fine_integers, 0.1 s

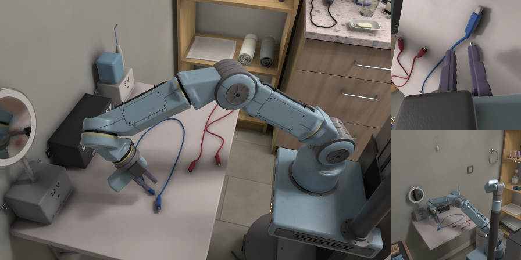R 534 269 77, -55 -6 -83, 56 72 -42, 15. Camera 317 729 770, 15 -69 -71, -97 -24 2
53408,26887,7670,-9534,-24128,3609,1532

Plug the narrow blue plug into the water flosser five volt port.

55359,26466,5844,-7550,-24593,4410,1531
